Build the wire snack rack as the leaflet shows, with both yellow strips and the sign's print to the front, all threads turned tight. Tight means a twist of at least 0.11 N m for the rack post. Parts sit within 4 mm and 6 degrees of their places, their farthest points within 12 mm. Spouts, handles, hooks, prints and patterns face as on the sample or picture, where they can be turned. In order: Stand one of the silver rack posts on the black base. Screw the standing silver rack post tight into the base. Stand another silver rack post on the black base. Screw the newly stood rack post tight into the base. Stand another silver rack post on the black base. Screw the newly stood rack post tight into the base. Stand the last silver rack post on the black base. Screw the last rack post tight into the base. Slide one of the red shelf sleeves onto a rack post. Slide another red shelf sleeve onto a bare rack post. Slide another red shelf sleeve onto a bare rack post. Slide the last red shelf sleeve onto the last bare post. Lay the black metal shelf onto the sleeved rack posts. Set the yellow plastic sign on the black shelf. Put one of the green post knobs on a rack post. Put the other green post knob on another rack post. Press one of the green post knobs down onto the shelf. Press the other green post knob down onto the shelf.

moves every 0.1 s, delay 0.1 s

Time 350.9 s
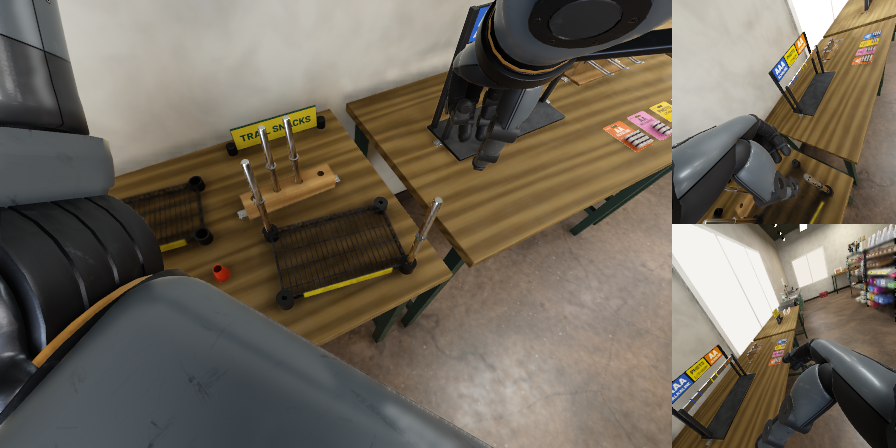C558 R625561284475554580595500530096t517487622i529606623m506607625r482607621e593602181 L541566313506599487486488402032t517477623i526429624m506429625r487460567e450494321

L505514471476491491500
L507511468472488490500
L508508465468485490500
L509503464465482490500
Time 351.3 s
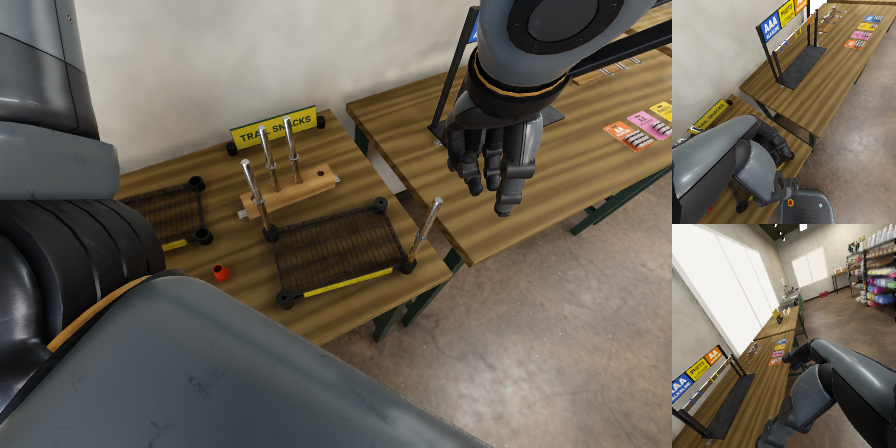C558 R625561284475554580595500530096t517487622i529606623m506607625r482607621e593602181 L544571299523586455498454411032t517477623i526429624m506429625r487460567e449501326

L510497464461478491500
L512489468458474493500e487531515
L513482474454470495500e486534514
L515476483450467497500e484534511
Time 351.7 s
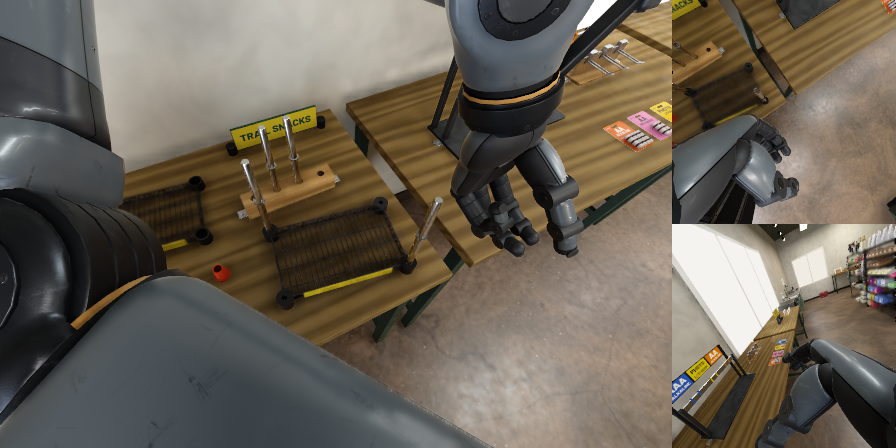C558 R625561284475554580595500530096t517487622i529606623m506607625r482607621e593602182 L550566283552547429517413454032t517477623i526429624m506429625r487460567e445511331

L518470494446463499500e481535509
L523464510442459501500e480536507
L526461527439456502500e481536505
L527461544438455503500e484532503
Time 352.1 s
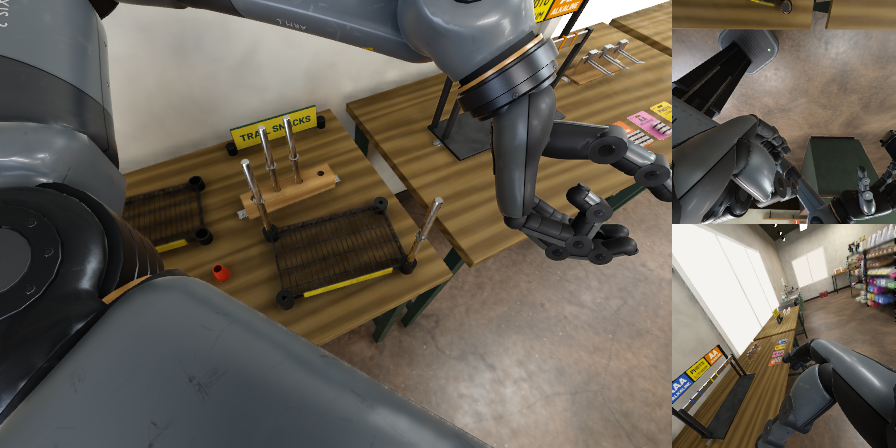C558 R625560284475554580595500530096t517487622i529606623m506607625r482607621e594602181 L560550283589498455520412543032t517477623i526429624m506429625r487460567e437525335

L524464556440456503500e488526501
L519469564443458501500
L513475568445460500500
L506483570447462499500
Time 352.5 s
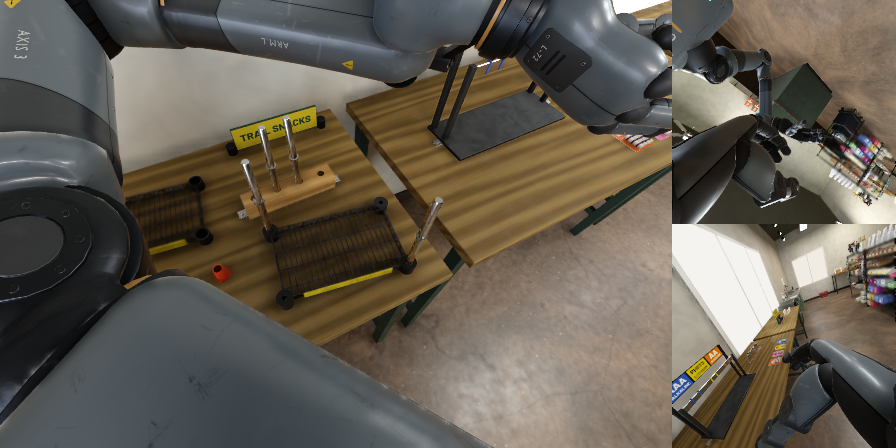C558 R625561284475554580595500530096t517487622i529606623m506607625r482607621e593602181 L571536310597496524475478594032t517477623i526429624m506429625r487460567e432536336

L499490570448463497500
L491498569448463496500
L484506566450464496500
L476514562451464495500
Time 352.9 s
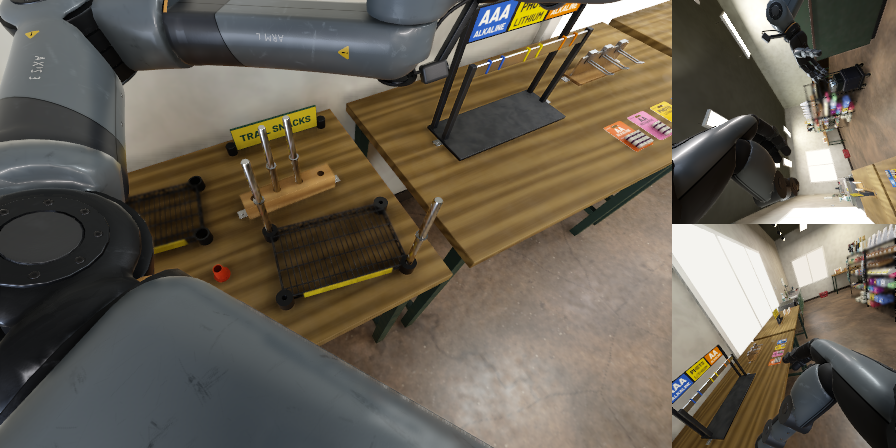C558 R625561284475554580595500530096t517487622i529606623m506607625r482607621e593602181 L569535341572533562430542558032t517477623i526429624m506429625r487460567e431544336

L469519556453464494500
L461523551456464494500
L453526545459464494500e489512495
L445527539463463495500e486515493
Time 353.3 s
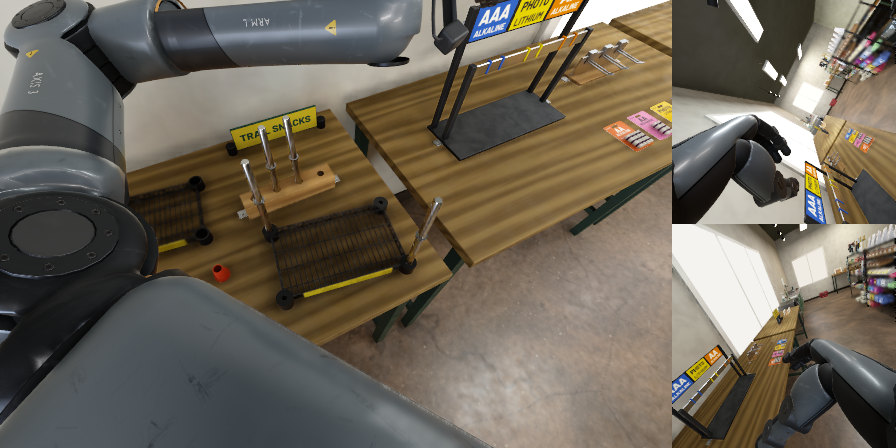C558 R625561284475554580595500530096t517487622i529606623m506607625r482607621e593602181 L554545365542572555423560479032t517477623i526429624m506429625r487460567e428549336

L439527533467463496500e485511492
L434524526471464497500e479505489
L432521518475465498500e479502488
L432515511478467500500e479500487
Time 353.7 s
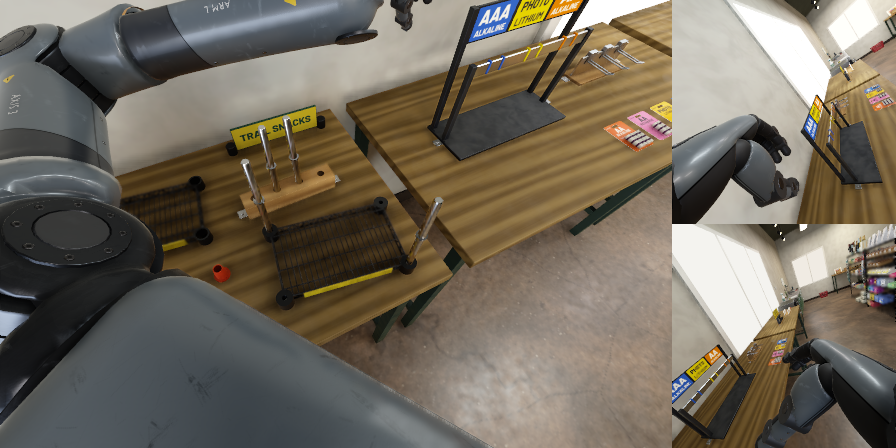C558 R625560284475554580595500530096t517487622i529606623m506607625r482607621e593601181 L528557377523592531453538420032t517477623i526429624m506429625r487460567e421553332

L434512504481469502500e480496487
L439510498485472503500e482496487
L445506495488475504500e483495487
L451503493490478504500e486493489
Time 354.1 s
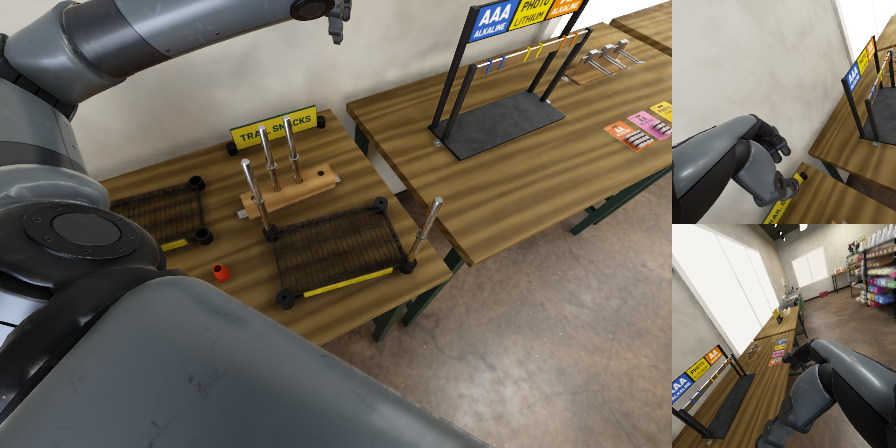C558 R625561284475554580595500530096t517487622i529606623m506607625r482607621e594602181 L500563378511599513493514401032t517477623i526429624m506429625r487460567e411553325

L459502491491481504500e490495492
L466500491493484504500e492495493
L474499492495488504500
L480499493496491503500
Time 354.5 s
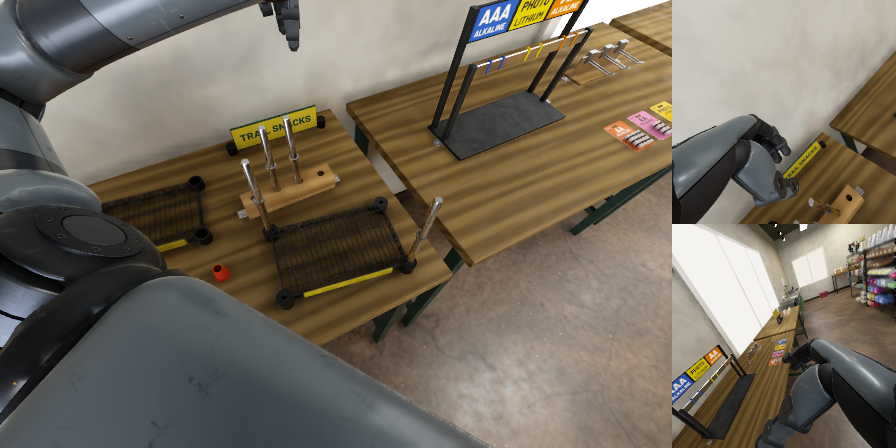C558 R625561284475554580595500530096t517487622i529606623m506607625r482607621e593602181 L482564374502600502520502402032t517477623i526429624m506429625r487460567e405550320

L487499495498494502500
L493499498
L498500500499499501500
L500500500
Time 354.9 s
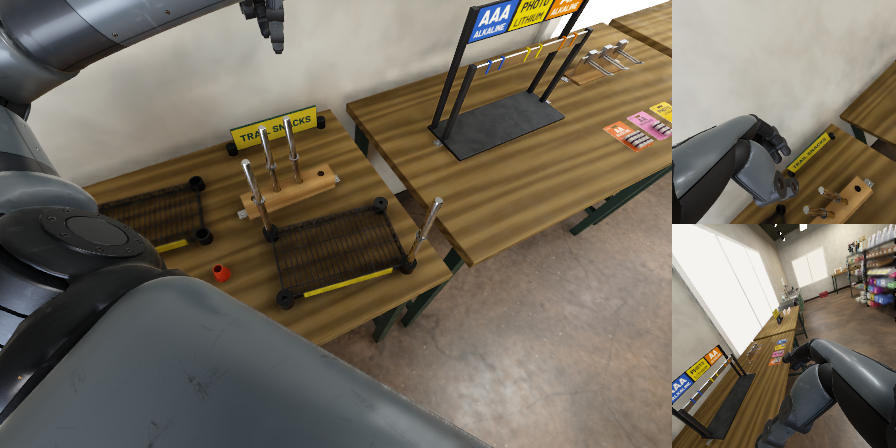C558 R625561284475554580595500530096t517487622i529606623m506607625r482607621e593602181 L478564373500600500526500403032t517477623i526429624m506429625r487460567e404549319

hold
hold
L500508500e496495496
L500519500e491491491
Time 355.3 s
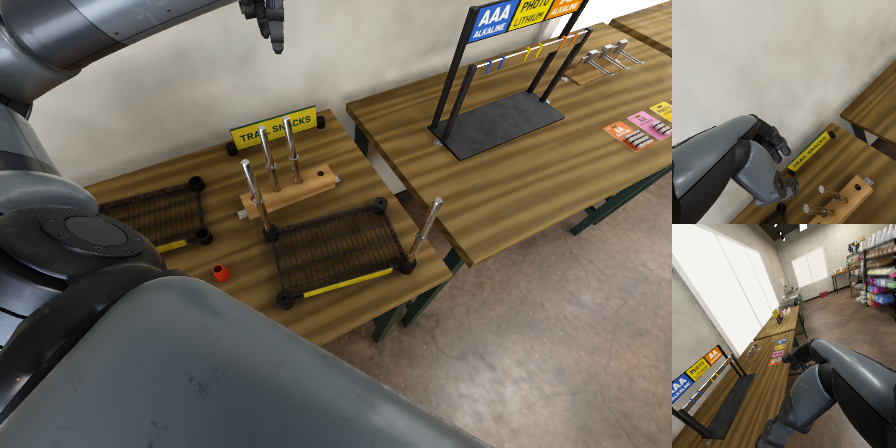C558 R625561284475554580595500530096t517487622i529606623m506607625r482607621e593602181 L478564373500600500526500403032t517477623i526429624m506429625r487460567e404549319

L500530500e490496490
L500538501
L500539502501501500500
L500537501
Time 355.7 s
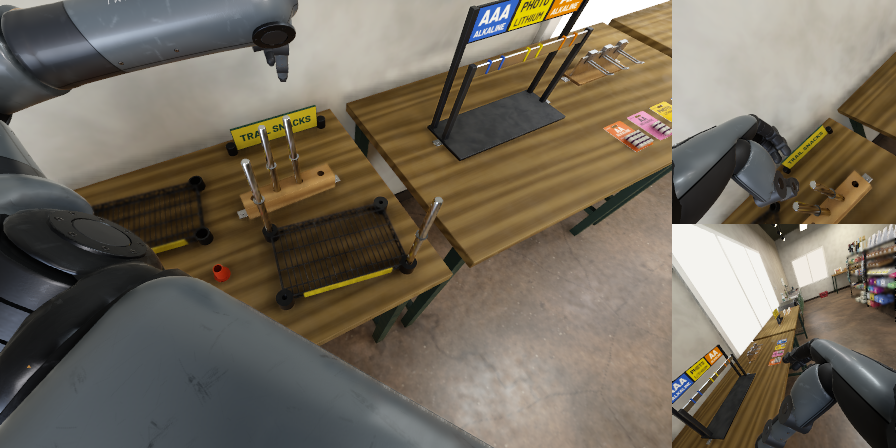C558 R625561284475554580595500530096t517487622i529606623m506607625r482607621e593602181 L478580373500600500526500403032t517477623i526429624m506429625r487460567e400549315

L500528500
L500518499
L500508500
L500504500
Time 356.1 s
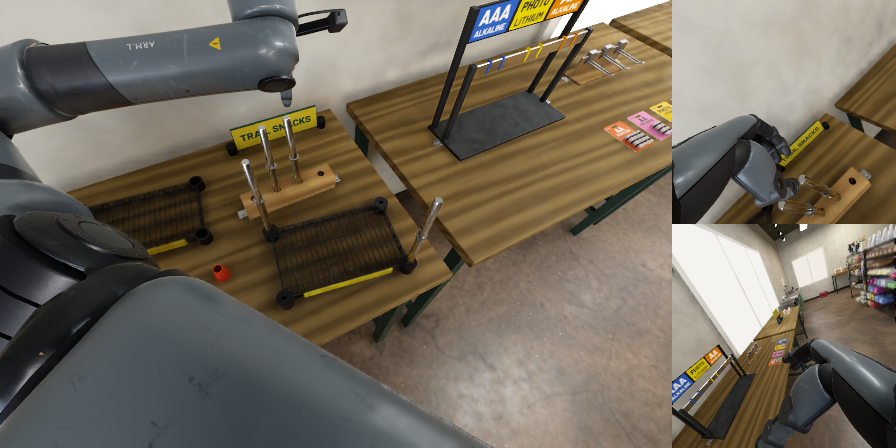C558 R625561284475554580595500530096t517487622i529606623m506607625r482607621e594602181 L478588373500600500525500403032t517477623i526429624m506429625r487460567e399551314

hold
hold
hold
L500507499
L500517499
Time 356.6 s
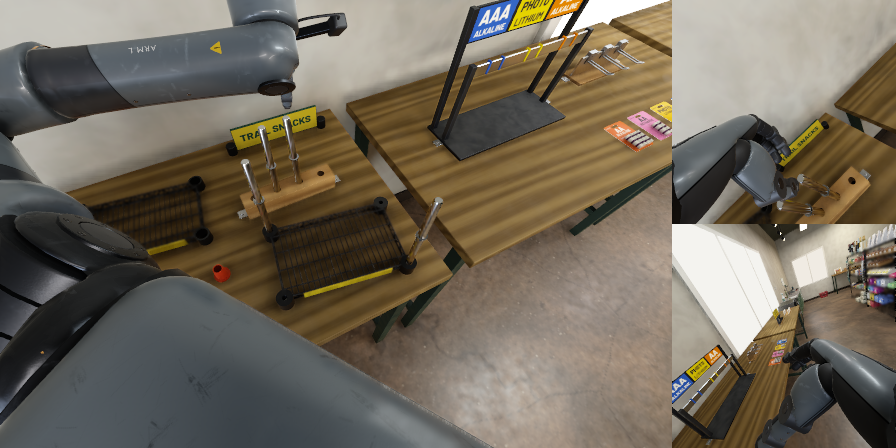C558 R625561284475554580595500530096t517487622i529606623m506607625r482607621e593602181 L478589373500600500525500403032t517477623i526429624m506429625r487460567e399552314

L499524499
L498527499
L499528499
L500526499
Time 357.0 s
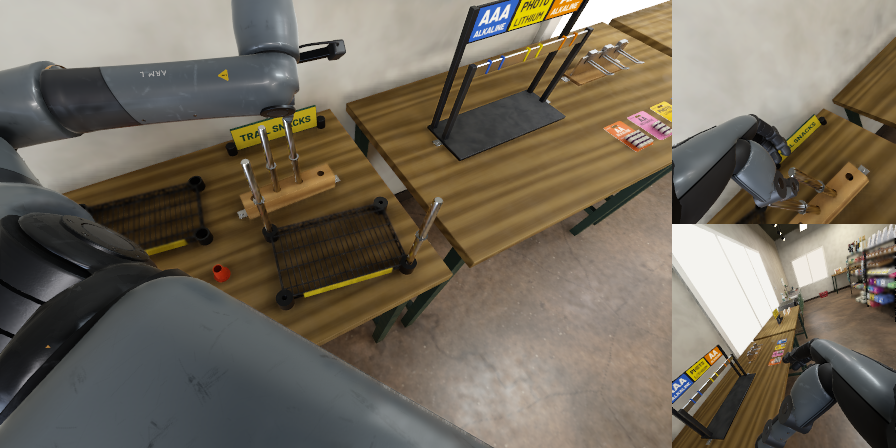C558 R625561284475554580595500530096t517487622i529606623m506607625r482607621e593602181 L477598373500600500526500403032t517477623i526429624m506429625r487460567e399554313

L500521500500500501500
L500516501
L500509500
hold
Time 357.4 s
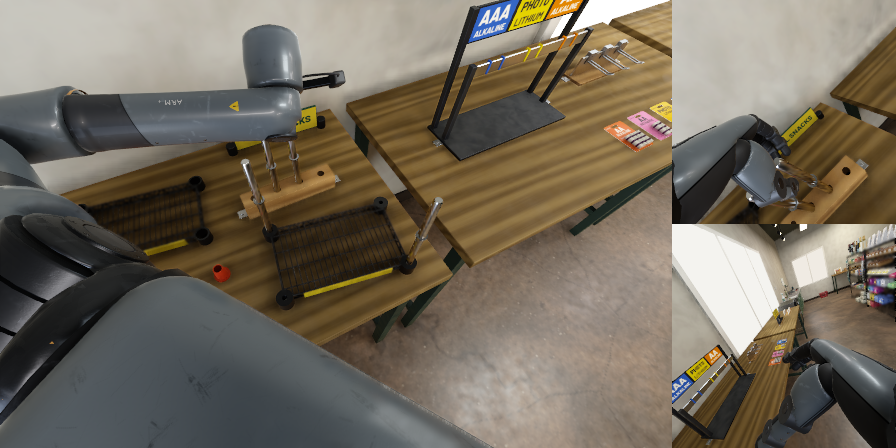C558 R625561284475554580595500530096t517487622i529606623m506607625r482607621e593602181 L477608372500600500526500403032t517477623i526429624m506429625r487460567e399559313

hold
Lt500498501i500501501m500503500
Lt500496501i500503501m500505500
Lt500495500i500504500m500505500
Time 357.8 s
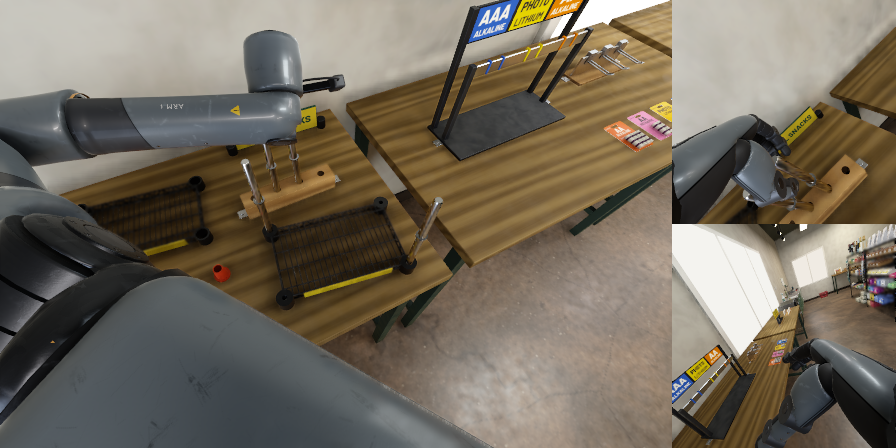C558 R625561284475554580595500530096t517487622i529606623m506607625r482607621e594602182 L477608372500600500526500403030t517476624i526429625m506431625r487460567e399559313

Lt500494500i499507500m500505500
Lt500494500i499506500m500505500
Lt500495500i499506500m500505500
Lt500495500i499507500m500506500
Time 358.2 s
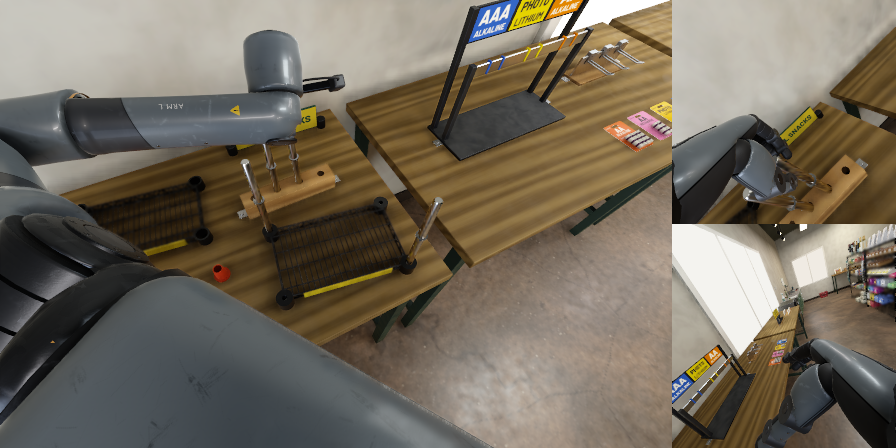C558 R625561284475554580595500530096t517487622i529606623m506607625r482607621e593602181 L477608372500600500526500403017t517470624i525436625m506437625r487460567e399559313

Lt500495500i499506500m500506500
Lt500494500i499507500m500506500
Lt501494498i500504498m500502498
Lt502484494i499508496m500506496r500500497
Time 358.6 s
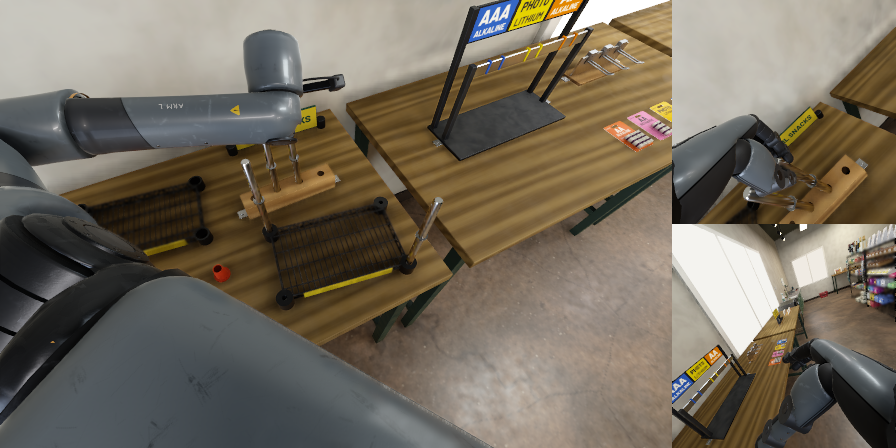C558 R625561284475554580595500530096t517487622i529606623m506607625r482607621e593602182 L477608372500600500526500403009t516467625i524442626m506442626r487460567e399559313

Lt503475489i499512494m500510494
Lt503474489i499514495m500512495r500500497
Li499514495r500500497
Lm500512494r500500497
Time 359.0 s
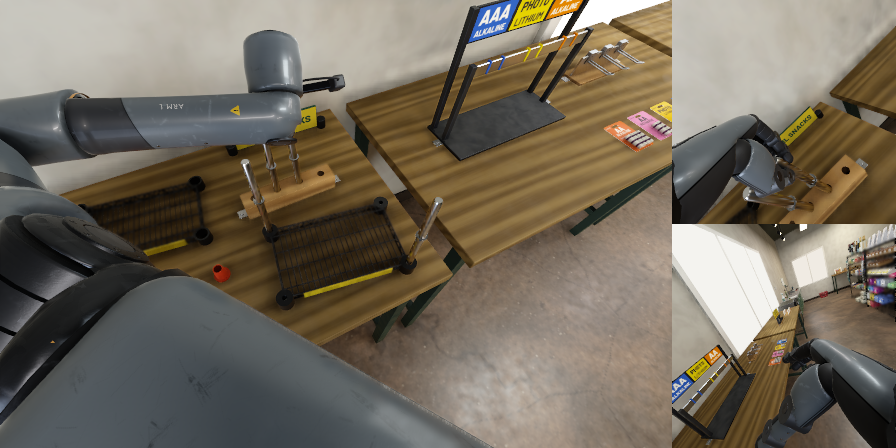C558 R625561284475554580595500530096t517487622i529606623m506607625r482607621e593602181 L477608372500600500526500403006t516464623i525441625m506442624r487460564e399559313

Lr500500497
Lr500500497
L500498500
L500489500r500499497
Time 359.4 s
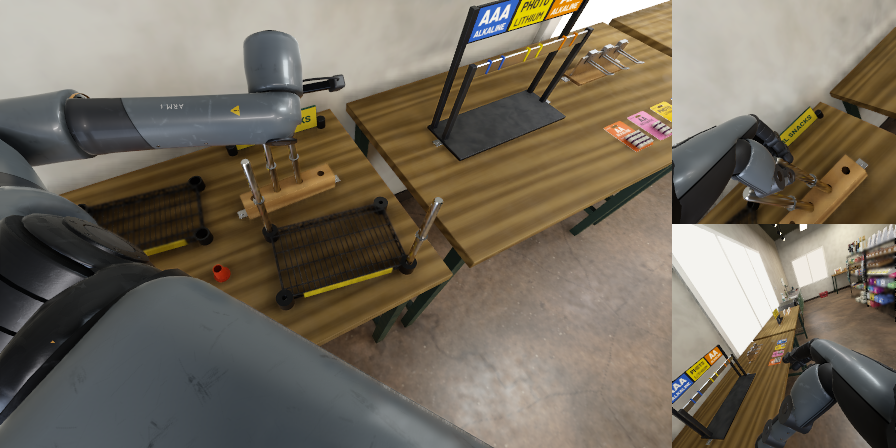C558 R625561284475554580595500530096t517487622i529606623m506607625r482607621e593602181 L477608372500600500526500403006t516465623i525442625m506443624r487460560e399559313

L500478500e499486501
L500466500
L502459498500499499500r500499499
L516468495500494499500
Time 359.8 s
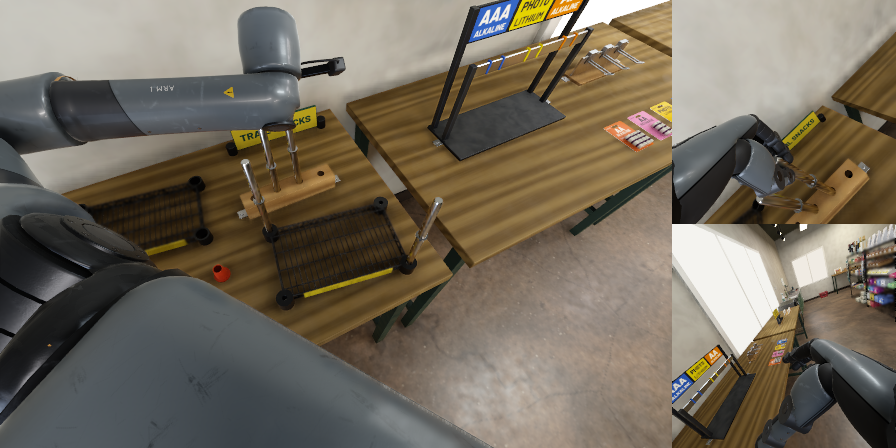C558 R625561284475554580595500530096t517487622i529606623m506607625r482607621e594602181 L477600373500600500525500403006t516465623i525442625m506443624r487459557e399554313

L532483492499490500500
L545495491499488500500e548523540
L550502490500487499500e550508537
L551504488500486499500e551488534
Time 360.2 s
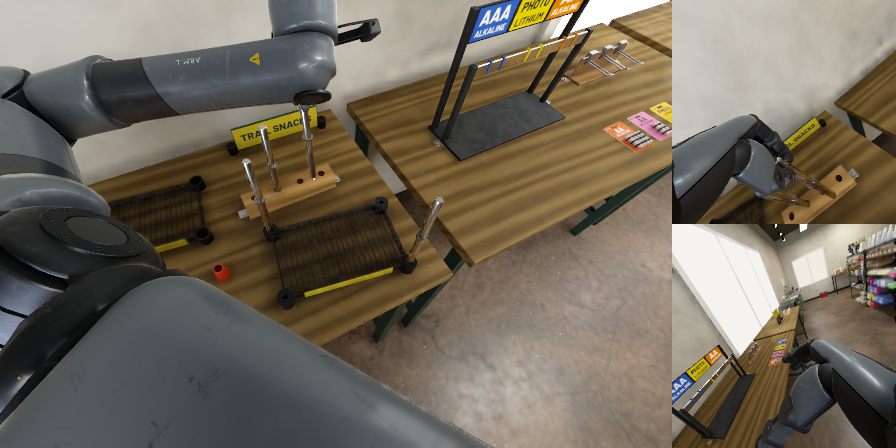C558 R625561283475554580595500530096t517487622i529606623m506607625r482607621e594602181 L492591369500600500539500408006t516465623i525442625m506443624r487458557e417560328

L550504487500487499500e550467530
L548503487500487499500e551461525
Re500499500 L547503488500486499500e553465518
L546502490500487499500e552473513
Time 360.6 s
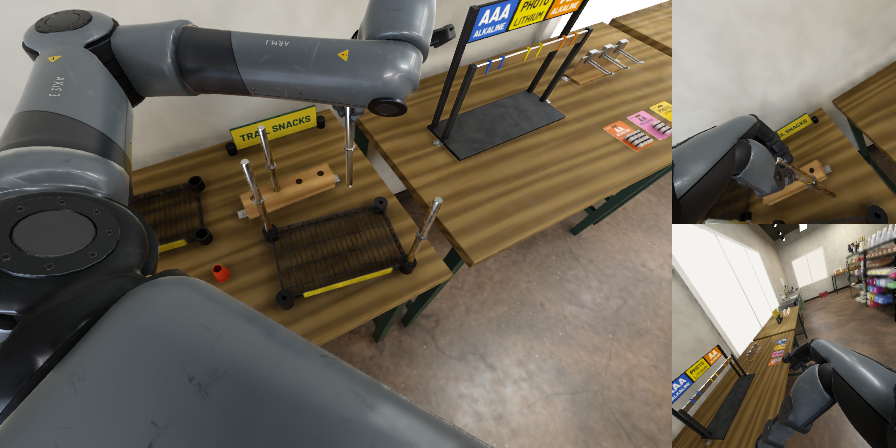C558 R625560284475554580595500530096t517487622i529606623m506607625r482607621e594602182 L513593363499600500557500418006t516465623i525442625m506443624r487458557e439546339

Re500500500 L542502491500489499500e549479507
L532502492500492499500e538482502
L520501495500495499500e522487500
L509499498e512488499
